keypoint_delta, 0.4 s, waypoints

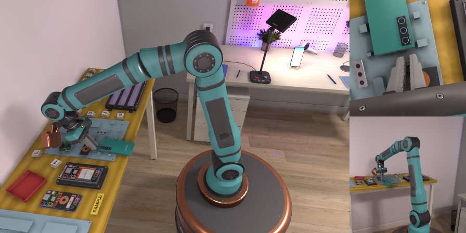R -335 786 681, 42 91 -5, -13 0 -99, 9. Camera 809, 0 67 74, 100 0 0

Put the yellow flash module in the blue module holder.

R500501501501500503500500493
